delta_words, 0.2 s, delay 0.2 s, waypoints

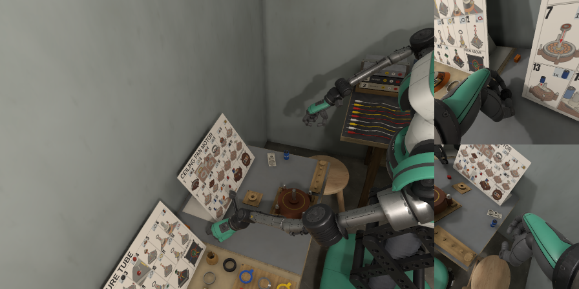R 312 1046 1126, -3 98 -17, -97 1 24, 10, tips 17 29 107, 18 65 108, 6 43 74, -10 40 66, -21 39 60. L -157 1216 725, -14 91 38, 94 0 35, 14, tips 17 -26 107, 17 -66 107, 6 -44 69, -10 -40 61, -21 -39 55. Base. Camera 1235, -9 70 71, 99 13 0

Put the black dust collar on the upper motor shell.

R right 1 down 1 open 1t500500500i500500500m500500500r500500499l500500500 L right 68 up 36 away 15 cw 10 close 14t500495498i501506498m500500495r500500497l500499497 B500500500
